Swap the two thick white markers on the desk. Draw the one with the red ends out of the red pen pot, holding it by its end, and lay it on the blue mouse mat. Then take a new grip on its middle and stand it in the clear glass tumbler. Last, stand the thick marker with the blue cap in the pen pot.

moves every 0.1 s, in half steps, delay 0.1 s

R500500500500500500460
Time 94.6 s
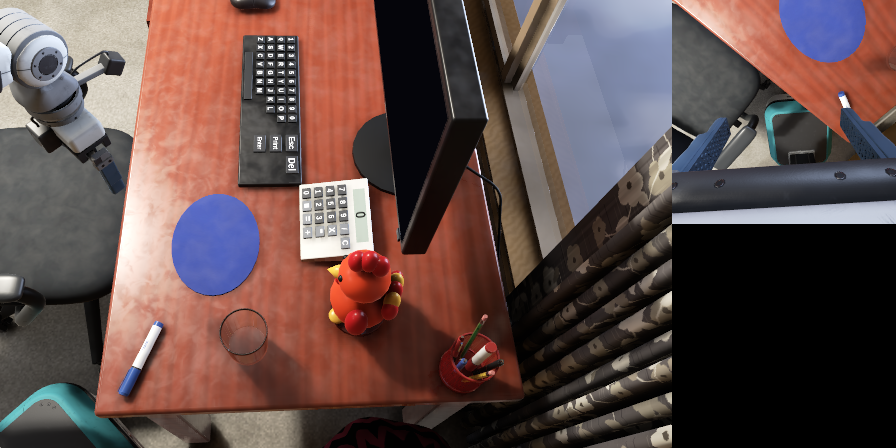C562 R423684367500600499575499433110e372600294

R510500495502504500460
R525498485504508498460
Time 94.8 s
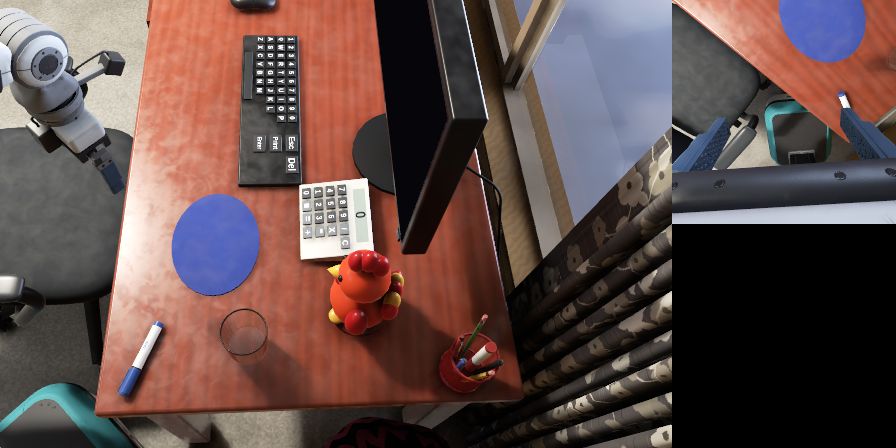C562 R423684367500600500574500433101e372599294

R547498473506514495460
R566498463507520493460
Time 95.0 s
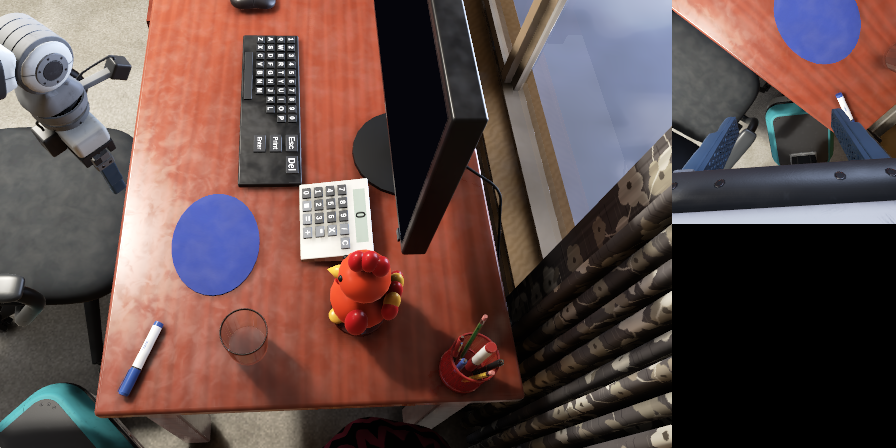C562 R426684365501600501572500431088e372599293

R582500455507524493460
R591498448507528491461
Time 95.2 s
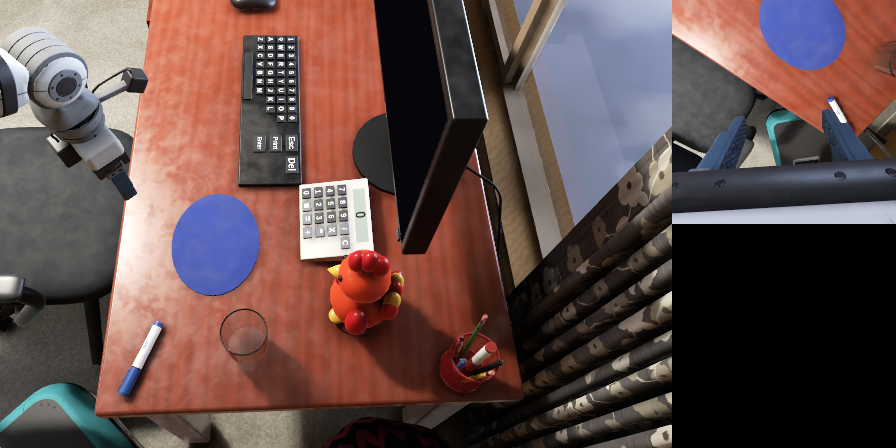C562 R436684360504600504565500424065e374599290

R597498445507530489500
R597498445507530487500
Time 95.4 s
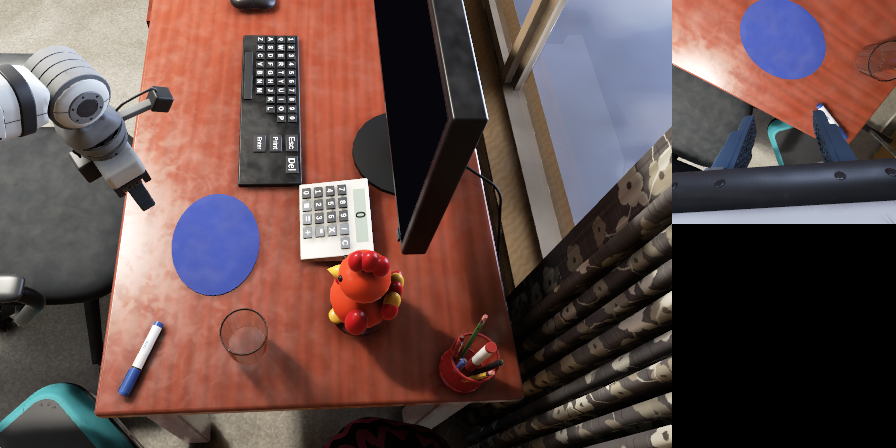C562 R443684356507600506558500419052e375599290

R597498445507530487500
R597498445507530487500
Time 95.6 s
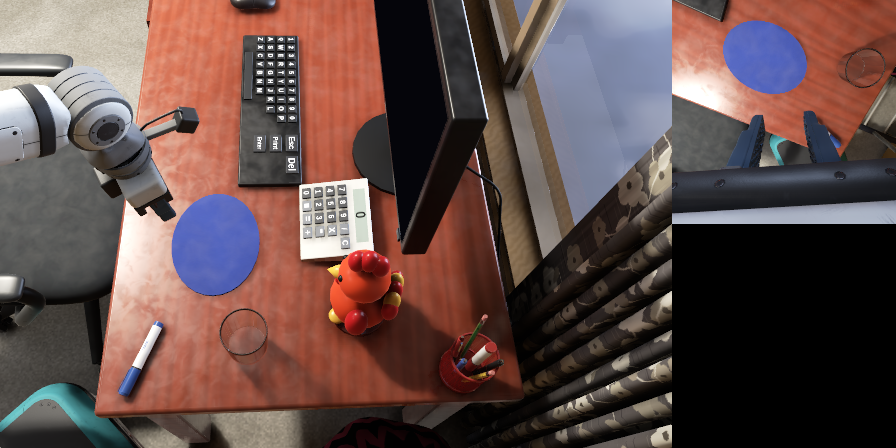C562 R453684350512599507549500413035e378599288

R599498445505530487500
R599498445504528485500
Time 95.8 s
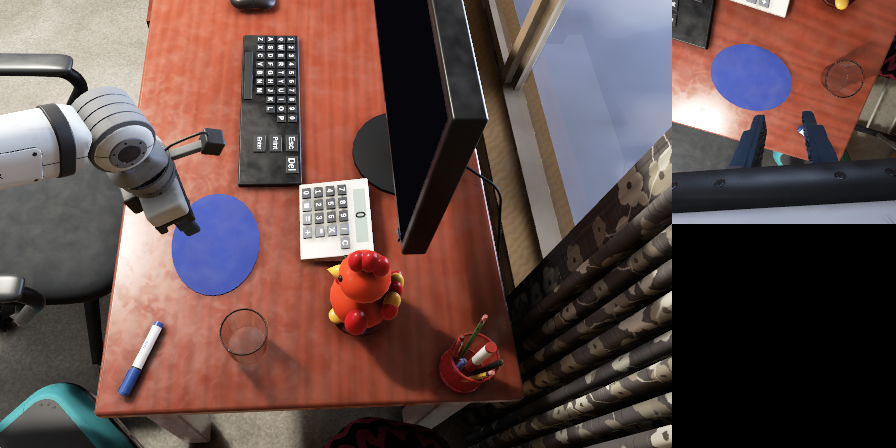C562 R466683343518598508537501407035e382600287

R597498445502528486500
R596496443502530486500
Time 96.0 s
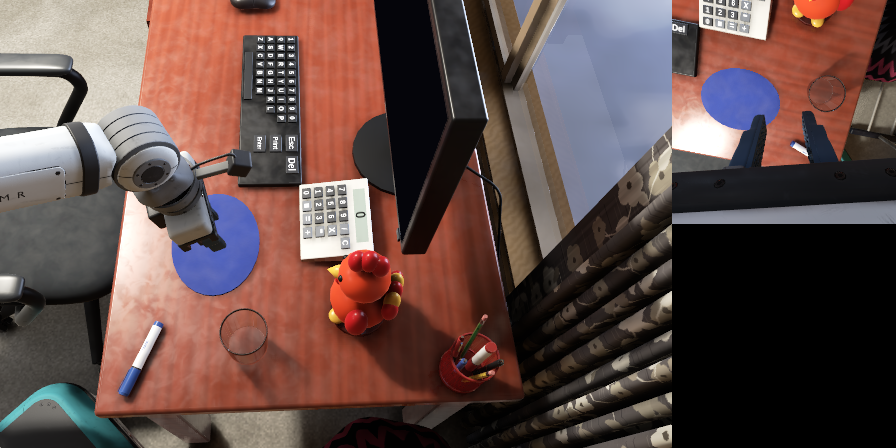C562 R476683337523597507528500404035e386601286

R597500445502530486500
R599502447502528484500
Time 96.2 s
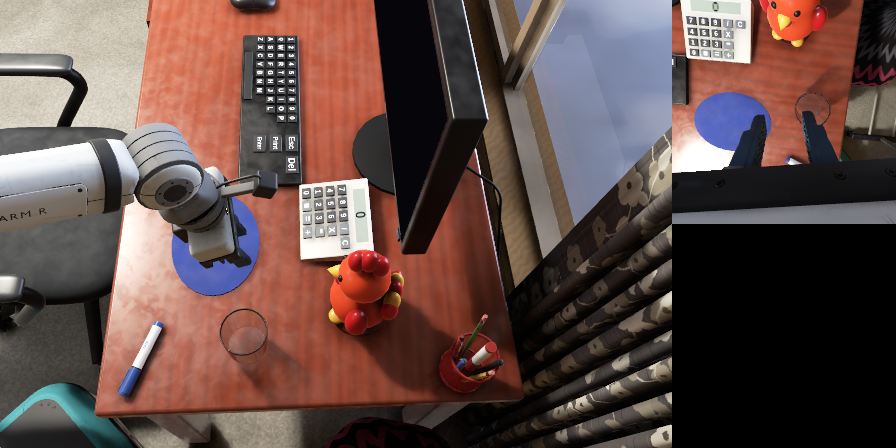C562 R486683332529596505517500402035e390603286

R601506449502524482500
R601512453500522480500
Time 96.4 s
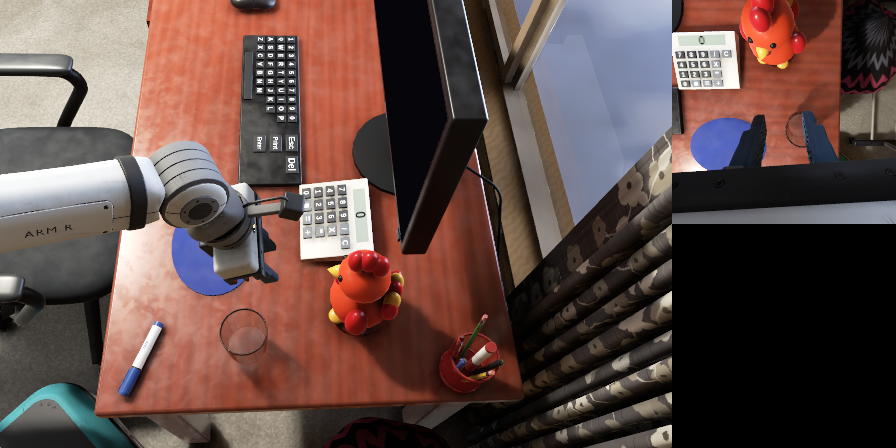C562 R494683328533594504510500401035e392604286

R604518456500520478500
R605522462500518478500
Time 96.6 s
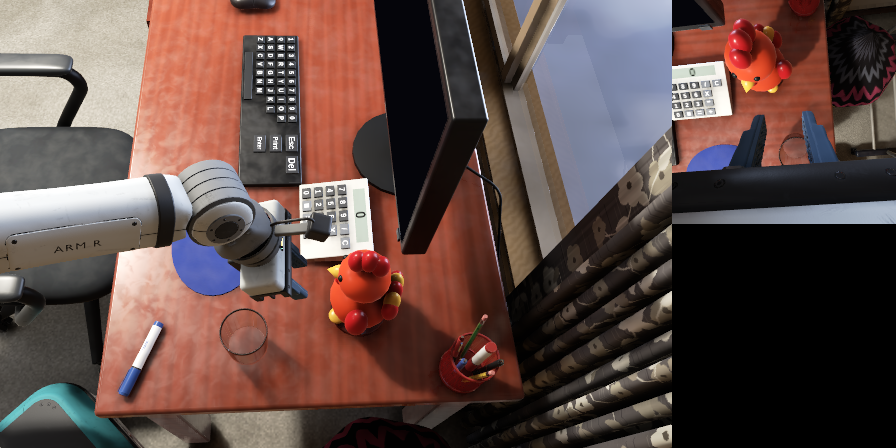C562 R504685323539592501503500400035e397606286

R605526464499514476500
R603530471499510474500
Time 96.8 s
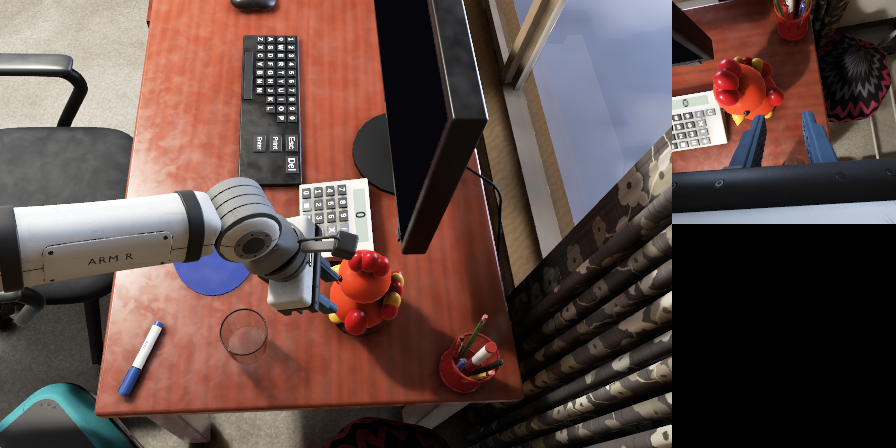C562 R515687319546589499497500400035e403610286

R604534475499508472500
R603538481497504470500
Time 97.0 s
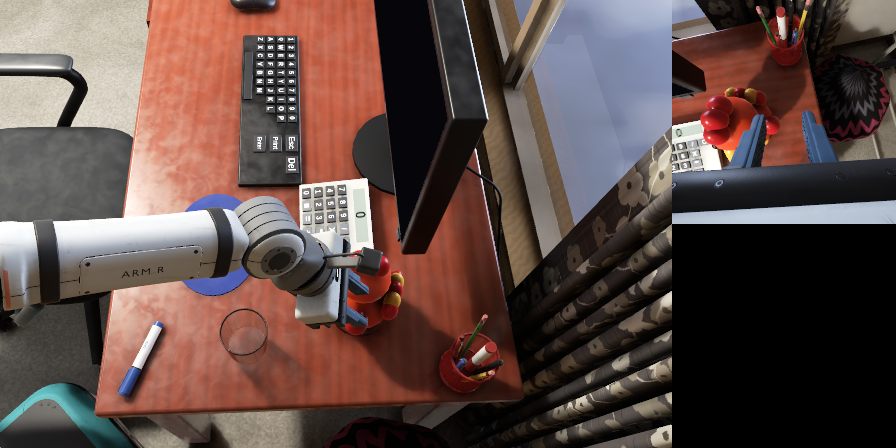C562 R529692315556583496493501400035e412616287

R601544487497502468500
R598548493497498468500
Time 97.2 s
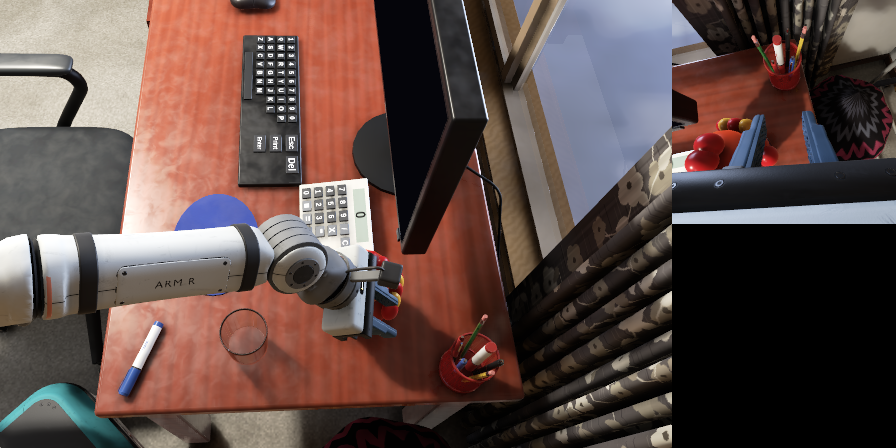C562 R539696313564576495492500400035e418621288

R590548496499496468500
R580544499499494472500
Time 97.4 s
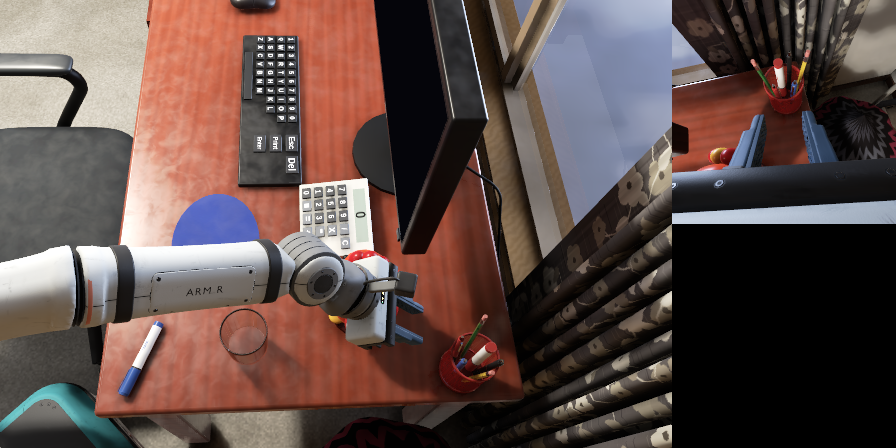C562 R549701313572569495493500400035e423627289

R563536503499494476500
R547528507498494482500
